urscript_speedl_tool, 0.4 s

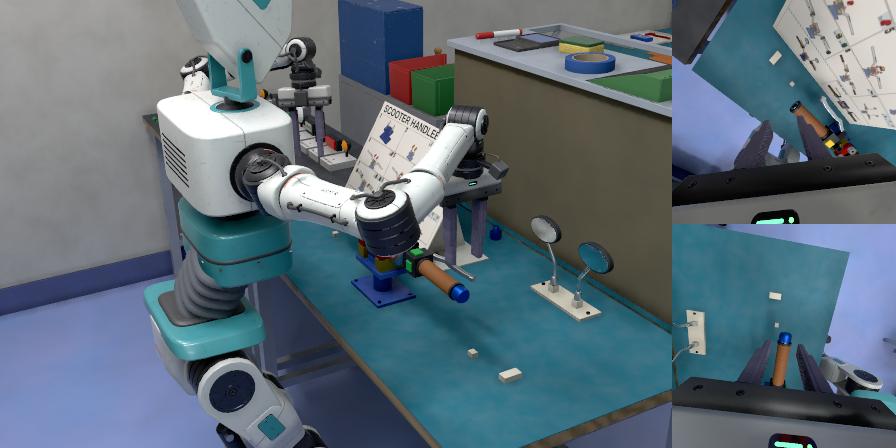R 209 691 1360, 0 100 0, -90 0 -43, 47. L -102 682 1962, 2 98 -18, 98 -6 -20, 49. Base. Camera 930, -2 41 91, 100 5 0

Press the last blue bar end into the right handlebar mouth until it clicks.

speedl(in_tool([-0.002, -0.002, -0.001, 0.00, 0.00, 0.00]), a=5) # right
rq_move(161) # right
speedl(in_tool([0.000, -0.002, 0.000, 0.00, 0.00, 0.00]), a=5) # left
rq_move(158) # left
set_base([-0.050, -0.004, 0.372])
